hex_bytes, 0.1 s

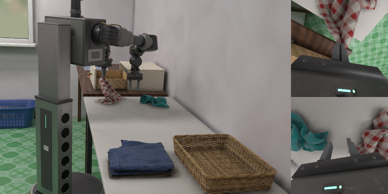R -51 554 2422, 0 100 0, -97 0 -26, 45. L -300 499 2595, 0 100 0, -87 0 -50, 3. Base. Camera 666, 1 24 97, 100 -6 0

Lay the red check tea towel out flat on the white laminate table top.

8107F48008008008009638607D38027FF800833F8882280082B
